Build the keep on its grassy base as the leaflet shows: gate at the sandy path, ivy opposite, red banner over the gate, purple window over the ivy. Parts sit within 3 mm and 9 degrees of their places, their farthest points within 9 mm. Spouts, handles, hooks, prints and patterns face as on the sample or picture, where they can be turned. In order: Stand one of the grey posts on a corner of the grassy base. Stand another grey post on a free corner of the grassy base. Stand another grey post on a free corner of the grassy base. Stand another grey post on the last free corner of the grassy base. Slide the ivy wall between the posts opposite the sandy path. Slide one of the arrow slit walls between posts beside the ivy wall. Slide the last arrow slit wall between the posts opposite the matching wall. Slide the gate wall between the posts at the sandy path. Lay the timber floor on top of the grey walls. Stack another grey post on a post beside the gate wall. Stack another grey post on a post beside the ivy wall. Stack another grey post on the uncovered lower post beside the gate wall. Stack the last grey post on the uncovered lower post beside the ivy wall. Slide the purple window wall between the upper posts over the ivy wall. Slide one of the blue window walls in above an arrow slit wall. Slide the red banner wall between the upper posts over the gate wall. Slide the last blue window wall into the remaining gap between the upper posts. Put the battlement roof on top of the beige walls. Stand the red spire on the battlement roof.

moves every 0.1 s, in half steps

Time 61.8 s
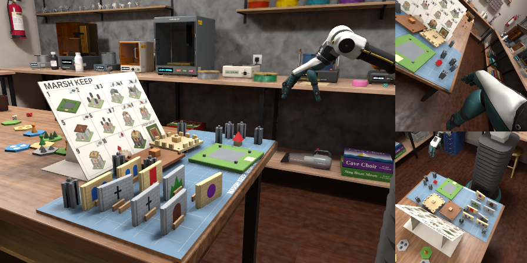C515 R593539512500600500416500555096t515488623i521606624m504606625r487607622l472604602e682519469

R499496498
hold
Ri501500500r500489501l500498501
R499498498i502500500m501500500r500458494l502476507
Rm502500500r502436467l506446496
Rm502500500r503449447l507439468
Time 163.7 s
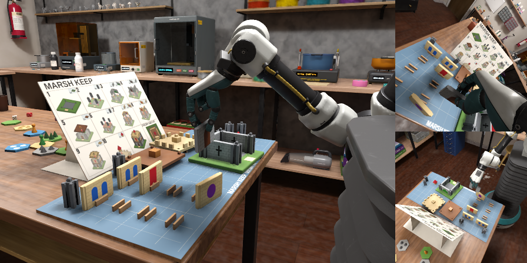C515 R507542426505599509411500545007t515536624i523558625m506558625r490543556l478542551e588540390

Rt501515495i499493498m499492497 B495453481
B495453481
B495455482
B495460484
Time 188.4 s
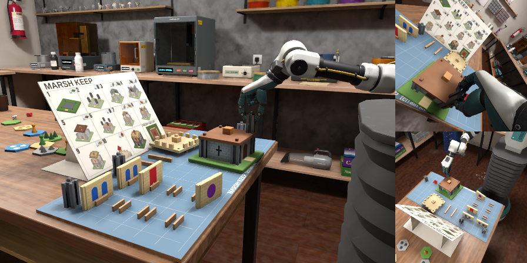C515 R544550481497600503413496548017t514531624i524563625m507564625r489543556l478542551e642516444

hold
hold
R500514500t502511497i499495499m500495498
R500508500t501500500i500499500m500499500
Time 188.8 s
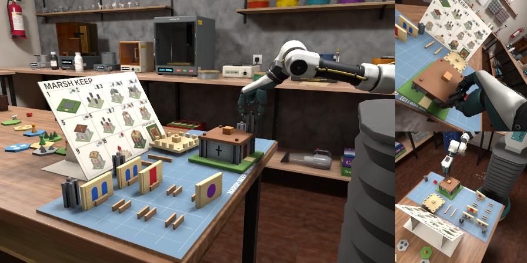C515 R544550481497600503413496548018t514531624i524563625m507564625r489543556l478542551e642517444

R500502500t500498500i500502500m500502500
R500498500t500496500i500504500m500504500
R499496498t500492500i500509500m500508500r500499502l500499501
R499494498t500491500r500499504l501497503
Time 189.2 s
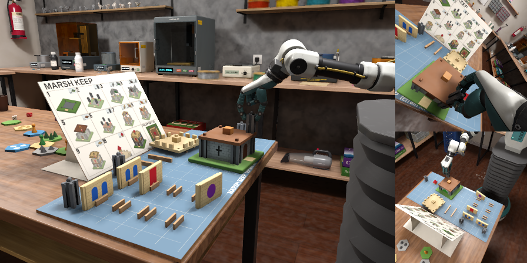C515 R544550482498600502413497549027t514526624i525568625m507568625r490543557l478541551e642515445

R499484498i499505500l501498505
R499474498t501498500r500499506l501499503
R499460502l500500502
R500450515500504500500m499500500r500499504l500500502
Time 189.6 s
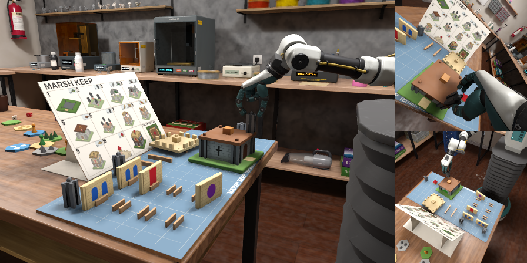C515 R544545482498600503413497549037t515520624i524573625m507573625r490541563l478539555e643510448

R498466549500510500500r500499503
R498488585498516499500r500500502l501500502
R499504602498520499500l501500502
R498510604500520500500
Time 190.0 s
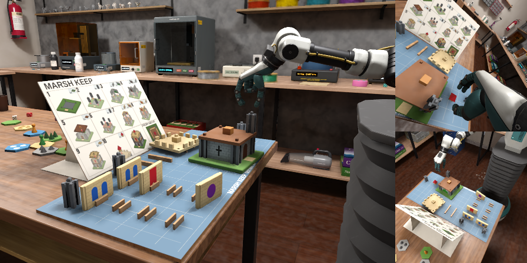C515 R544541498498600501418498558037t515520624i524573625m506573625r490540566l479539558e637509451

R500514604501520498500l500500502
R501514601501520498500
R501520601501520498500
R501532594501520498500
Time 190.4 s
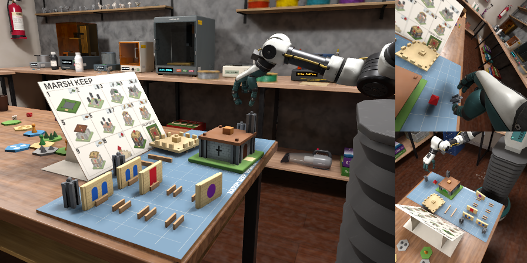C515 R544545521499600500428499569037t515521624i524573625m506573625r490541566l478539560e620515451

R499550579501520498500
R501562561502518499500
R501560532502512499500
R502548509502508501500
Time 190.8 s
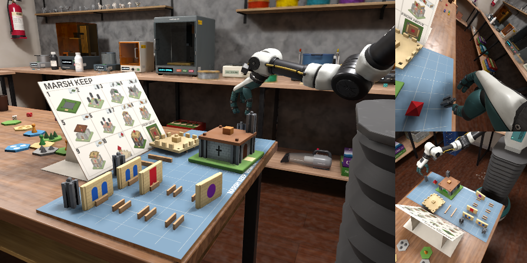C515 R544558534500600499437501577037t515521624i524573625m506573625r490541566l478539560e605516450

R502526499
R502506499
hold
hold
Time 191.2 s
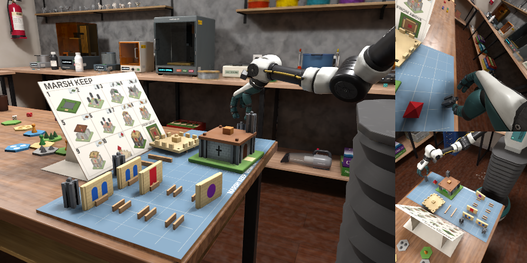C515 R544562535500600500438500579037t515521624i524573625m506573625r490541566l478539560e604517449

hold
hold
R501496496
R504496495
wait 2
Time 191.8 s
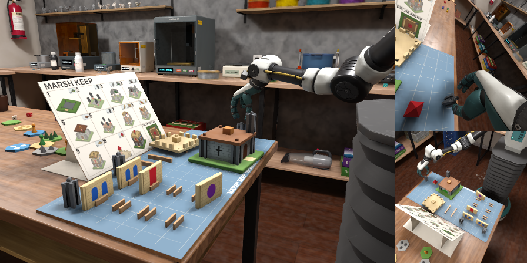C515 R544562535500600500438500579037t515521624i524573625m506573625r490541566l478539560e605517449

hold
R504506495
R506518495
R504530495
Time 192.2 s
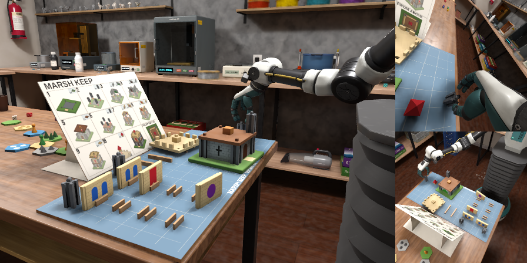C515 R545565534500600500438500579037t515521624i524573625m506573625r490541566l478539560e605518449

R501534496
R501528496
R501514498
R501504496
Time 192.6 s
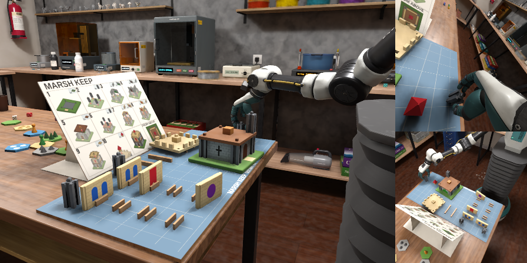C515 R545571534500600500438500579037t515521624i524573625m506573625r490541566l478539560e603519447

R501498496
hold
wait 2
Rt500504500i500496500m500495500
hold
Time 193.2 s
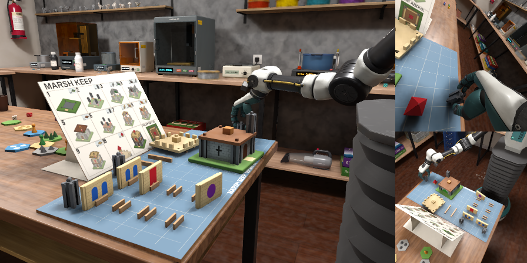C515 R545571534500600500438500579033t515522624i524571625m506570625r490541566l478539560e603519447

Rt500504500i500496500m500495500
Rt500503500i500496500m500495500
Rt500503500i500496500m500495500
Rt500503500i500496500m500495500
